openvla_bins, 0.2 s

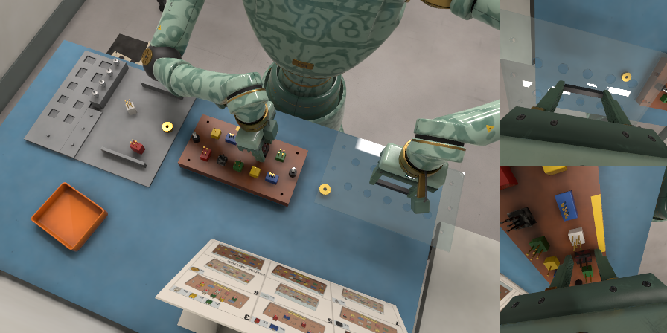R 32 -43 886, 20 45 87, 37 -86 36, 41. L 297 39 776, 1 38 92, -93 -34 15, 69. Base. Camera 1671, -1 -39 -92

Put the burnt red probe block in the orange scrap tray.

128 128 128 128 128 128 94 128 128 128 128 128 128 138 128 128 128
